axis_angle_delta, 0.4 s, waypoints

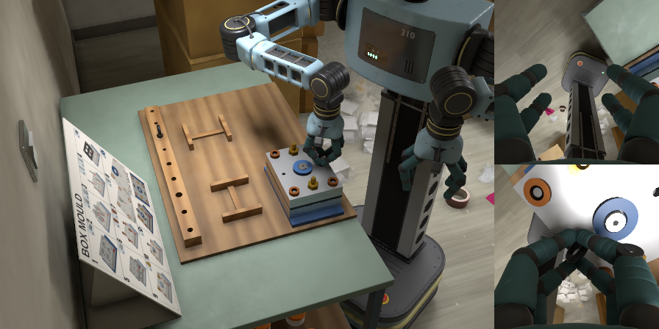R 375 -5 117, 0 -1 -100, 43 -90 1, 0, tips 19 -7 130, 19 6 130, -19 6 131, -19 -7 130. L 421 279 246, -1 0 -100, 39 -92 0, 61, tips 19 39 131, 19 -39 131, -19 -38 131, -19 38 131. Base. Camera 1219 568 1037, -52 -51 -68, -68 73 -4

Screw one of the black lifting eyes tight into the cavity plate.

right position: 0.0 0.0 0.0; rotation: -0.01 -0.01 -1.00 56.6; gripper: 0.1; thumb: 0.0 0.2 -0.1; index: 0.0 -0.2 -0.1; middle: 0.0 -0.3 -0.2; ring: 0.0 0.3 -0.2
left position: 0.0 0.0 0.0; rotation: 0.97 -0.24 -0.05 0.1; gripper: 6.1; ring: 0.0 0.0 0.0
base: 0.0 0.0 0.0
